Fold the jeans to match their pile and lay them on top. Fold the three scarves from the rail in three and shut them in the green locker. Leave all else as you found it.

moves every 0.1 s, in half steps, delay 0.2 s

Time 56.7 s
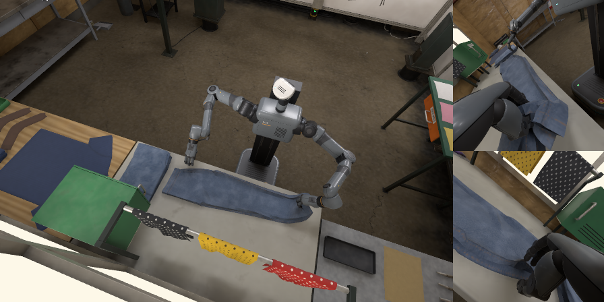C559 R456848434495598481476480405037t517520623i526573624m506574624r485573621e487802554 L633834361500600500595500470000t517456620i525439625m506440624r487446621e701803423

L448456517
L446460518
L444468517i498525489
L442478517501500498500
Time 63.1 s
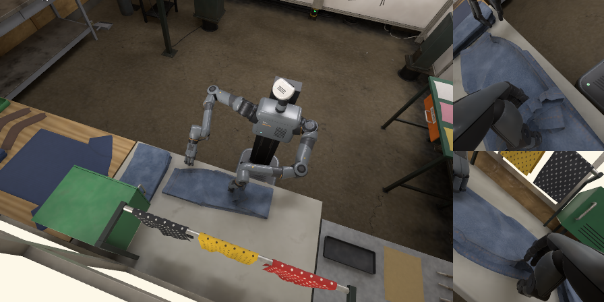C559 R456848434495598481476480405037t517520623i526573624m506574624r485573621e487802554 L536856389541590488586457473048t517486624i526421625m506421625r485421621e623805402

L479496506504500518500
L477498507504500518500
L475498506504500518500
L474498508506500519500
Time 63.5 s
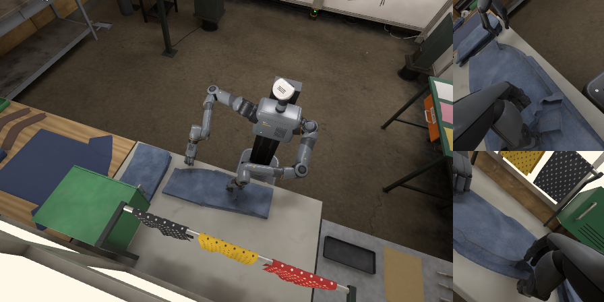C559 R456848434495598481476480405037t517520623i526573624m506574624r485573621e487802554 L532855391532594490590467472048t517486624i526422625m506421625r485421621e624807402

L476500509506498519500e508512503
L476498509504498518500e506508502
L477498507505500516500
L474500508506500515500
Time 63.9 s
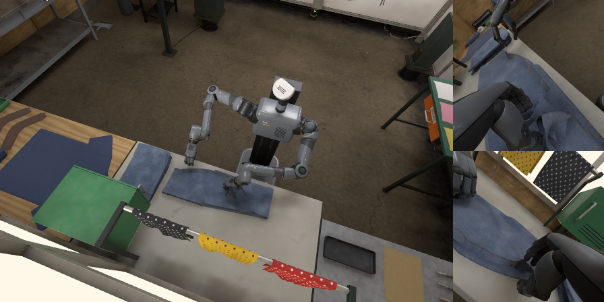C559 R456848434495598481476480405037t517520623i526573624m506574624r485573621e487802554 L525855393518598494594481471048t517486624i526422625m506421625r485421621e625810403

L472500508504500514500
L474498508503500511500
L476498509503500511500
L474498508504500512500
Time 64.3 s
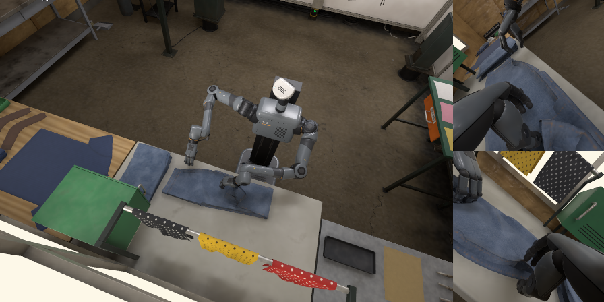C559 R455848434495598481476480405037t517520623i526573624m506574624r485573621e487802554 L519855394507600497595492471048t517486624i526422625m506421625r485421621e625812404

L474496508503500511500
L472494508501500509500
L472492510502500507500
L476486509502500507500
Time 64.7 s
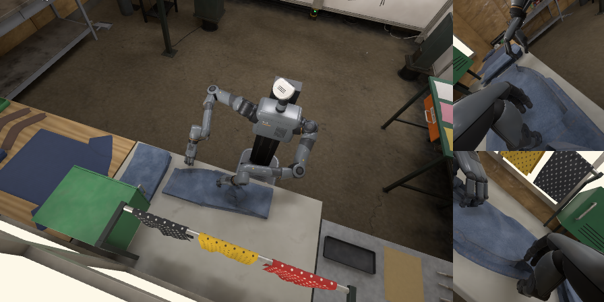C559 R456848434495598481476480405037t517520623i526573624m506574624r485573621e487802554 L513854396499600500596501471048t517486624i526422625m506421625r485421621e623814405

L485484506
L491482503501500503500
L495480503
L497476501
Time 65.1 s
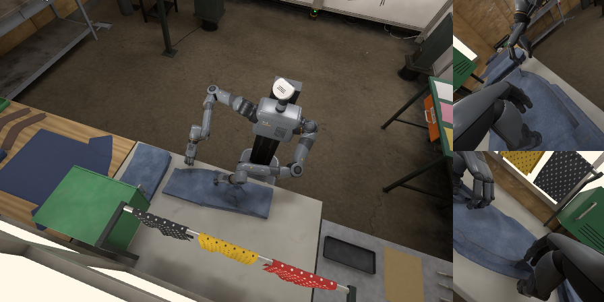C559 R456848434495598481476480405037t517520623i526573624m506574624r485573621e487802554 L508851398496600501595505471048t517486624i526422625m506421625r485421621e620814406

L498470499
L498470499
L497472501
L499476502
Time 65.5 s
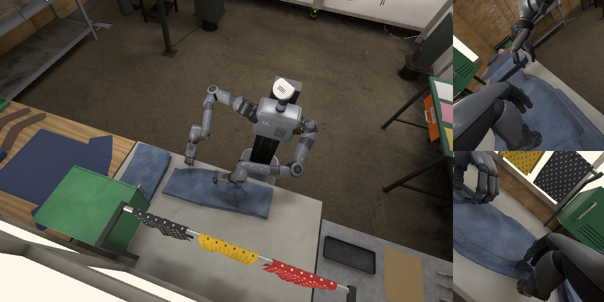C559 R456848434495598481476480405037t517520623i526573624m506574624r485573621e487802554 L507845398495600501595505471048t517486624i526422625m506421625r485421621e619811406

L500482500
L501490498
L500496500
hold
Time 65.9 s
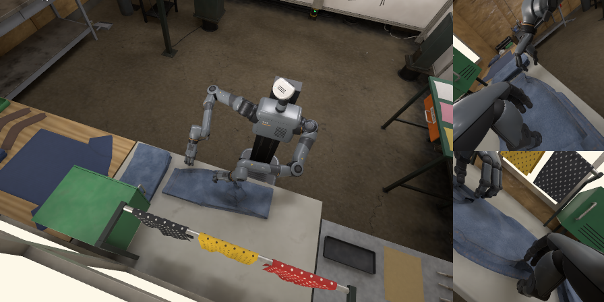C559 R456848434495598481476480405037t517520623i526573624m506574624r485573621e487802554 L507841398495600501595505471048t517486624i526422625m506421625r485421621e618809405

hold
L516498495500492500500t499502500i500497500m500497500r500497500
L535494488501484498500t499508500i501492500m500492500r499492500
L554492482501474498500t500513500i501486500m500486500r499487500
L568492478499468497500t500517500i502483500m500483500r498483500e572506480
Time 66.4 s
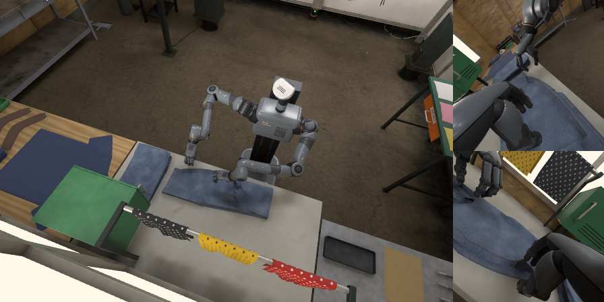C559 R455848434495598481476480405037t517520623i526573624m506574624r485573621e487802554 L508840398495600501596505473048t517486624i526421625m506421625r485421621e620809405

L573494476499466496500t500518499i502484500m500482500r499485500
L571496477501464496500t500516498i501488499m500485500r499488500
L568496478501464496500i501492498r499493500
L566498478501464496500r499493500
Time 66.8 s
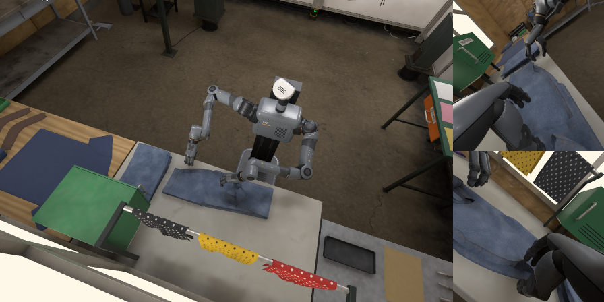C559 R456848434495598481476480405037t517520623i526573624m506574624r485573621e487802554 L522839393497600500600503495085t517503624i528402625m506402625r483403621e634811401

L567500476501464496500
L569502476501464496500
L571508477501466496500
L573514476499466497500
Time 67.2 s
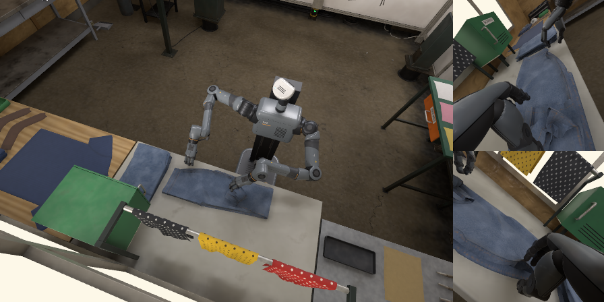C559 R456848434495598481476480405037t517520623i526573624m506574624r485573621e487802554 L538838388499600500597501524096t517513622i529398625m506393625r482393621e649814401

L573520476498464499500
L570526479500464500500
L561532482501464498500
L547536484501466498500
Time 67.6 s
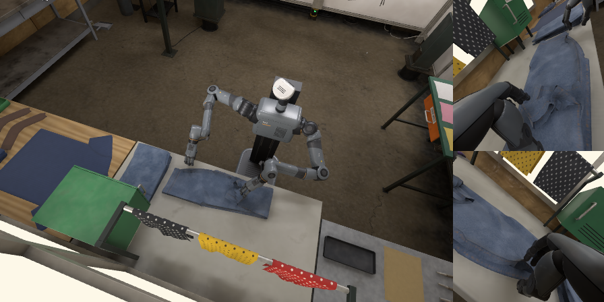C559 R456848434495598481476480405037t517520623i526573624m506574624r485573621e487802554 L554841383499600499587501549096t517513622i529398625m506393625r482392621e662817404

L531540489501474498500
L516542495500482500500
L509538499500490500500
L502532501500494500500
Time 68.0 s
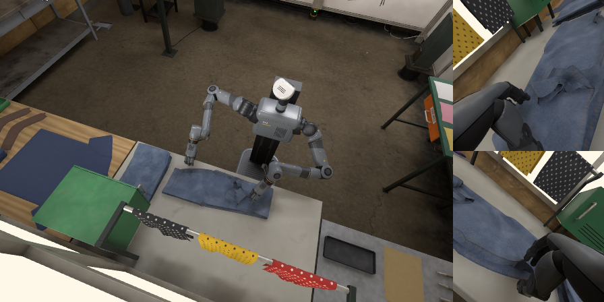C559 R456848434495598481476480405037t517520623i526573624m506574624r485573621e487802554 L564849380500600500572500569096t517513622i529398625m506393625r482392621e670821408

L493520502
L482510504
L470506509
L462506513
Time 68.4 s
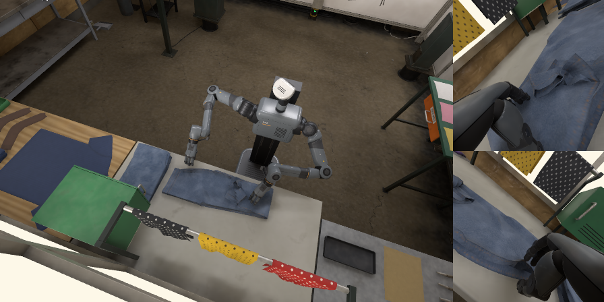C559 R456848434495598481476480405037t517520623i526573624m506574624r485573621e487802554 L565856380499600500568500573096t517513622i529398625m506393625r482392621e671825410

L458506513
L458504513
L460502514e461498489
L460500514
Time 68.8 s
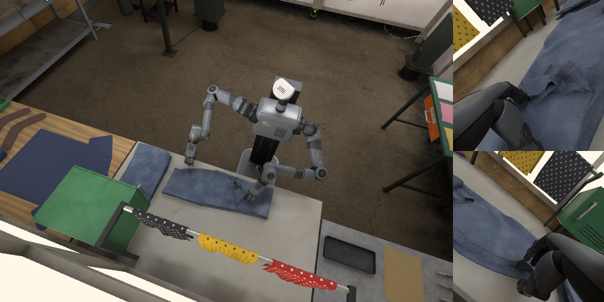C559 R456848434495598481476480405037t517520623i526573624m506574624r485573621e487802554 L557857382500600500568500573096t517513622i529398625m506393625r482392621e663827409

L458500513
L458500513
L458500513
L458500513
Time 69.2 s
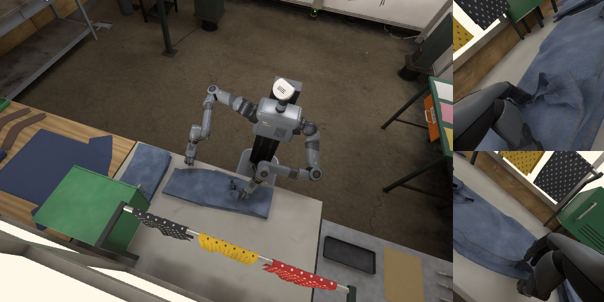C559 R456848434495598481476480405037t517520623i526573624m506574624r485573621e487802554 L548858385500600500568500573096t517513622i529398625m506393625r482392621e654827407

L460500512i501495498
L460500514
L458498513i501494498
L458500513i500496499
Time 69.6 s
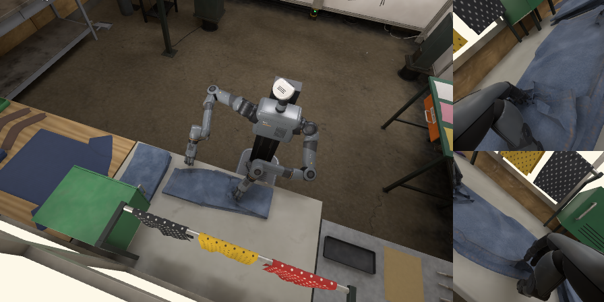C559 R456848434495598481476480405037t517520623i526573624m506574624r485573621e487802554 L538858388500600500568500573096t517513622i529398625m506393625r482392621e645827407

L458500513
L458498513498500499500
L457500515e457488503
L455500517
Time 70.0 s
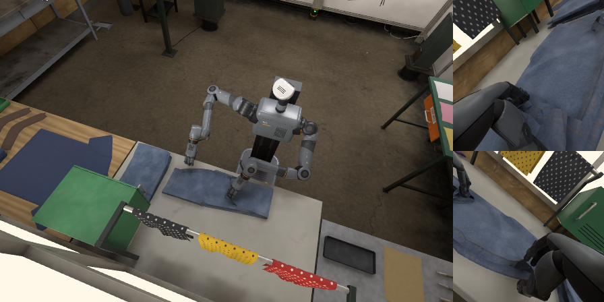C559 R456848434495598481476480405037t517520623i526573624m506574624r485573621e487802554 L530858390500600500568500573096t517513622i529394623m506393625r482392621e636827408

L453500516
L451498515
L453498514
L455500515
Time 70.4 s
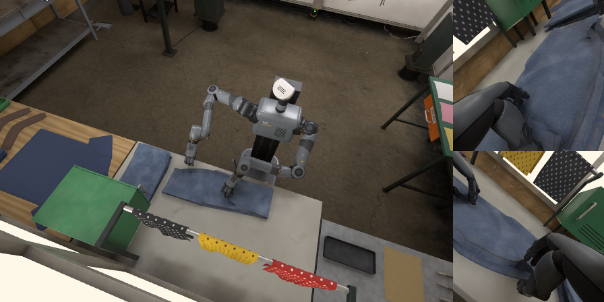C559 R456848434495598481476480405037t517520623i526573624m506574624r485573621e487802554 L519858394500600500568500573096t517513622i529394623m506393625r482392621e626824409

L460500514
L465498512
L472498510
L477492507
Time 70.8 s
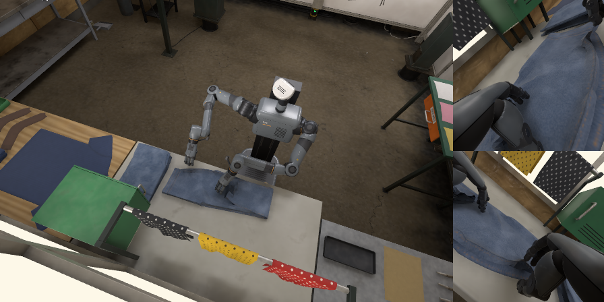C559 R456848434495598481476480405037t517520623i526573624m506574624r485573621e487802554 L509858397500600500568500573096t517513622i529394623m506393625r482392621e616822412

L482480504
L485466506
L491460503e487476496
L493460502
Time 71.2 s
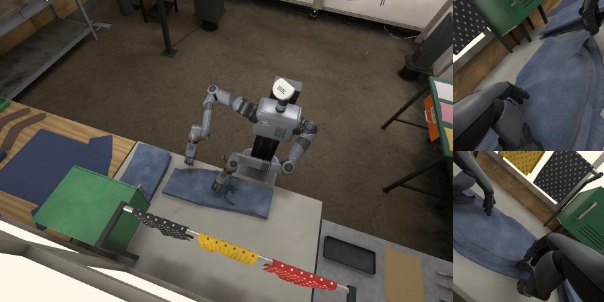C559 R456848434495598481476480405037t517520623i526573624m506574624r485573621e487802554 L503855399500600500568500573096t517513622i529394623m506393625r482392621e610820414

L496468501
L497478501
L500486500
hold
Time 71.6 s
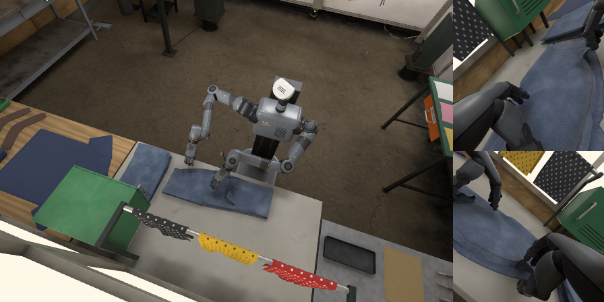C559 R456848434495598481476480405037t517520623i526573624m506574624r485573621e487802554 L501847399500600500568500573096t517513622i529394623m506393625r482392621e608816414

hold
hold
B504500500
B516500500
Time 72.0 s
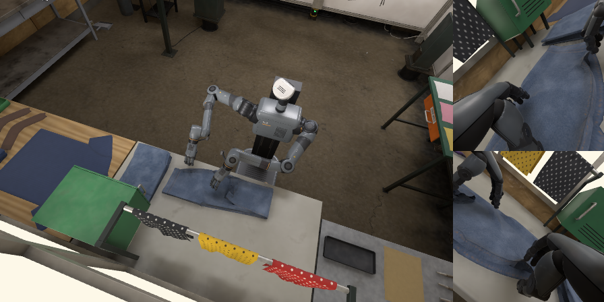C559 R456848434495598481476480405037t517520623i526573624m506574624r485573621e487802554 L501846399500600499568500573096t517513622i529394623m506393625r482392621e608815413

B532500500
B544500500
B550500500
B549500500
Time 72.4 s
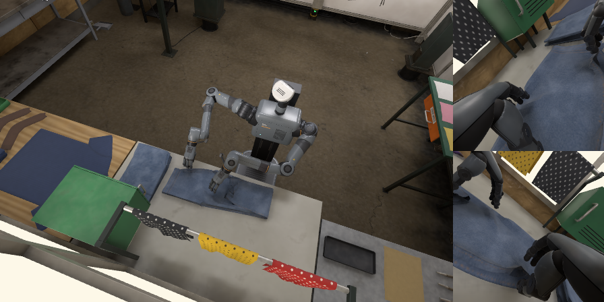C559 R453848426495598480476479405037t517520623i526573624m506574624r485573621e485802547 L499845391500600499568501573096t517513622i529394623m506393625r482392621e606815407

B541500500
B526500500
B510500500
hold
